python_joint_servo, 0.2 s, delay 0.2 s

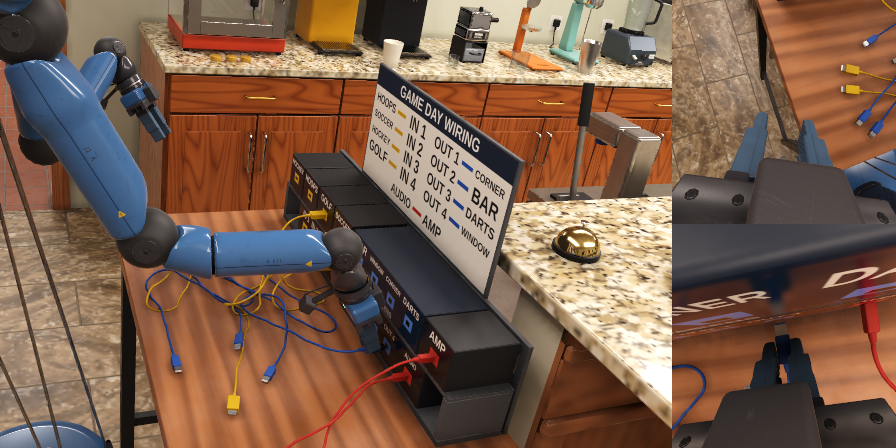R joints 11 22 73 5 -72 -12, 650 -309 866, 40 0 -92, 0 -100 0, 14. L joints 57 2 118 40 -112 -65, 383 440 992, 52 -29 -81, -46 -89 2, 34. Torso joints 738. Base. Camera 81 -1300 1662, 38 81 -44, 92 -36 14
right.servo_j([0.193, 0.384, 1.275, 0.084, -1.256, -0.201])
right.gripper.move(0.014)
left.servo_j([0.995, 0.042, 2.068, 0.691, -1.959, -1.140])
left.gripper.move(0.034)
torso.move(0.738)
base.move(0.000, 0.000, 0.000)

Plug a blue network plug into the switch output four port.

right.servo_j([0.189, 0.417, 1.222, 0.083, -1.237, -0.199])
right.gripper.move(0.000)
left.servo_j([0.993, 0.043, 2.067, 0.690, -1.959, -1.139])
